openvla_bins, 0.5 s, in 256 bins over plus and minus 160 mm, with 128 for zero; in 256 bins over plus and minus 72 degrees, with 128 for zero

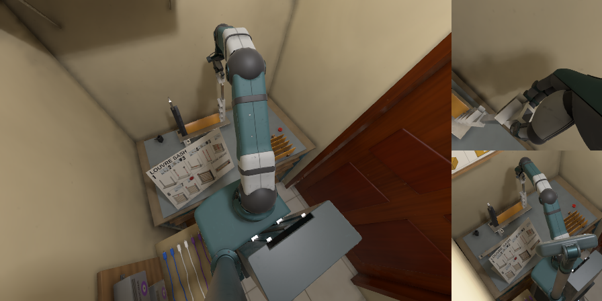R -27 -426 846, 22 55 80, -43 -68 59, 28, tips 15 26 124, 24 69 126, 7 68 125. Base. Camera 1695, 0 -51 -86

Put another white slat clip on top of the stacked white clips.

129 142 152 128 128 128 35 128 128 128 128 128 128 128 128 128 128 128 128
